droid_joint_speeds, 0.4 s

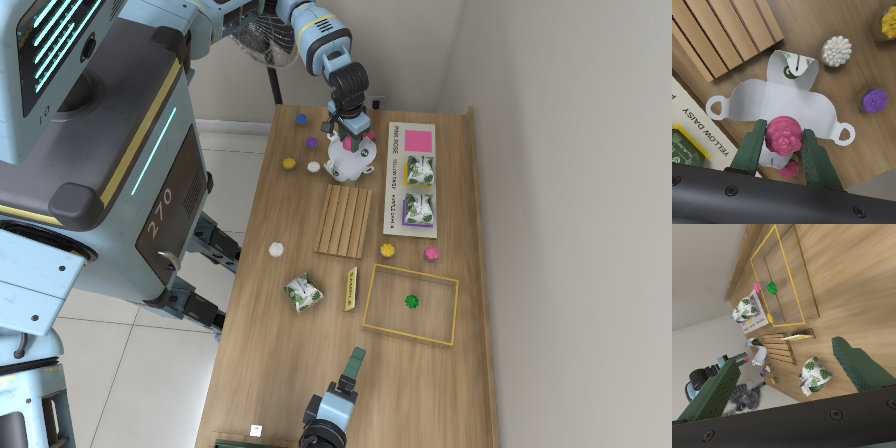R joints 62 64 -61 99 -59 52 -157, 472 -242 988, 18 80 -57, -12 -56 -82, 100. L joints 80 71 -88 118 -106 76 97, 366 356 902, 1 0 -100, -76 65 -1, 37. Torso joints 500. Base. Camera 482 -328 1735, -11 46 -88, 98 18 -3

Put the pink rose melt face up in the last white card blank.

[0.00, 0.00, 0.00, 0.00, 0.00, 0.00, 0.00, 0.09, -0.13, -0.13, -0.19, -0.22, -0.17, -0.28, 0.03, 0.67, 0.000, 0.000, 0.000, 0.000]
